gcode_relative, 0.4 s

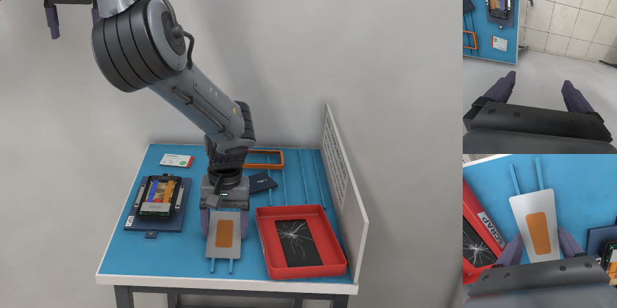R 73 -434 17, 0 0 -100, 1 100 0, 69. L 387 -65 340, 0 0 -100, 0 100 0, 94. Base. Camera -737 -472 655, 87 3 -49, 4 -100 2

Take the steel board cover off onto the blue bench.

T1 G91 G1 X0.0 Y0.0 Z3.0 A0.0 B0.0 C0.0 S81.0
